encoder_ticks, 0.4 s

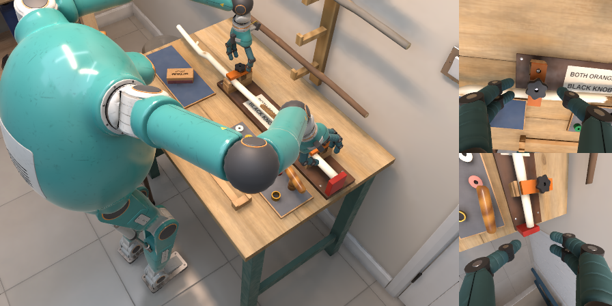R joints 70 113 -83 126 61 -46 65, 401 -498 937, 46 -20 -86, 84 -22 50, 46, tips 0 -32 145, 12 31 147, -12 31 146. L joints 97 18 -88 51 -83 76 -44, 563 -7 865, 1 0 -100, -10 -99 0, 69, tips 0 44 146, 12 -42 147, -12 -42 147. Torso joints 475. Base. Camera -255 -813 1849, 41 44 -80, 72 -69 0
2847,3337,1101,3478,2746,1521,2782,46,0,-32,145,12,31,147,-12,31,146,3156,2256,1041,2630,1105,2913,1545,69,0,44,146,12,-42,147,-12,-42,147,475,0,0,2048

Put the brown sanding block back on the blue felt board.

2847,3338,1101,3478,2746,1522,2782,46,0,-32,145,12,30,147,-12,31,146,3135,2473,1029,2984,1039,2828,1604,69,0,43,146,12,-42,146,-12,-42,147,476,0,0,2048
